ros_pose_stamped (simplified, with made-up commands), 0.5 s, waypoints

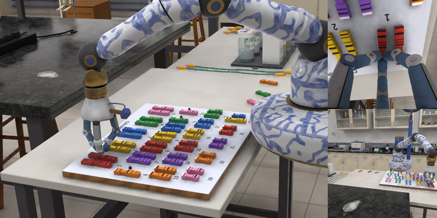R 563 321 904, 1 0 -100, 63 78 0, 3, tips 0 -10 144, 8 5 144, -8 5 143. Base. Camera -136 1454 1506, 38 -85 -35, -92 -39 -5
pose: {position: {x: 0.5631, y: 0.3207, z: 0.9043}, orientation: {x: 0.334, y: 0.942, z: 0.000, w: 0.006}}
gripper: {position: 0.0032}
thumb: {thumb_x: 0.0000, thumb_y: -0.0101, thumb_z: 0.1444}
index: {index_x: 0.0080, index_y: 0.0046, index_z: 0.1440}
middle: {middle_x: -0.0081, middle_y: 0.0048, middle_z: 0.1435}
base: {forward: 0.0000, left: 0.0000, turn_left: 0.000}

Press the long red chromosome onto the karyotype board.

pose: {position: {x: 0.5618, y: 0.3217, z: 0.8892}, orientation: {x: 0.260, y: 0.966, z: -0.001, w: 0.004}}
gripper: {position: 0.0000}
thumb: {thumb_x: 0.0000, thumb_y: -0.0103, thumb_z: 0.1461}
index: {index_x: 0.0088, index_y: 0.0051, index_z: 0.1459}
middle: {middle_x: -0.0096, middle_y: 0.0053, middle_z: 0.1463}
base: {forward: 0.0000, left: -0.0001, turn_left: 0.000}
